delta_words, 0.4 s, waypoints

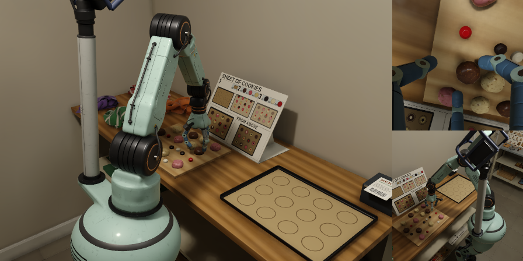R -3 724 1333, 0 100 0, -45 0 90, 63, tips 0 -40 147, 34 20 146, -34 20 146. Base. Camera 797, -1 44 90, 100 2 0

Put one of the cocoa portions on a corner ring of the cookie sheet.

R left 3 down 1 away 29 open 1t500500500i500500500m500500500 B500500500
